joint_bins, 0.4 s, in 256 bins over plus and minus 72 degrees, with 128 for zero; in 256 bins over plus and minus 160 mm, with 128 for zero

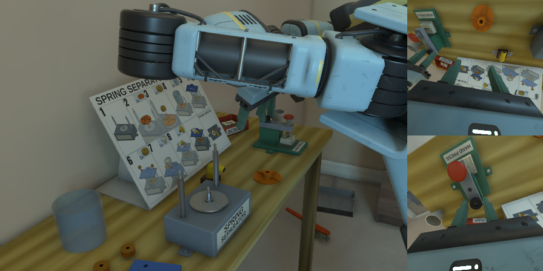R joints 112 23 -94 93 -94 85 -114, 509 -75 92, 1 0 -100, -8 100 0, 34. L joints 129 45 -104 141 -115 74 -78, 404 126 166, 43 -17 -89, 4 98 -17, 62. Torso joints 417. Base. Camera -155 798 493, 68 -62 -39, -69 -72 -4

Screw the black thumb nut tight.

128 129 128 129 128 127 46 78 128 128 128 128 128 128 128 144 128 128 128 128
